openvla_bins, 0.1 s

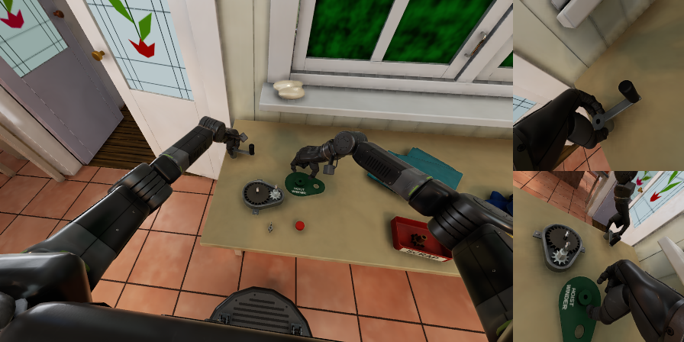R 171 8 765, 1 61 79, -85 -41 33, 30, tips 15 16 124, 15 78 126, 6 43 74, -10 40 66, -21 39 60. L -100 -90 883, 0 62 78, -29 75 -59, 23, tips 15 -28 124, 25 -65 125, 5 -66 125, -10 -43 56, -22 -42 51. Base. Head 7 51. Camera 679, 0 -62 -79

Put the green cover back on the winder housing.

128 133 134 128 130 131 79 128 128 128 128 128 128 128 128 128 128 128 128 128 128 128 128 128 128 128 128 128 23 128 128 128 128 128 128 128 128 128 128 128 128 128 128 128 128 128 128 128 128
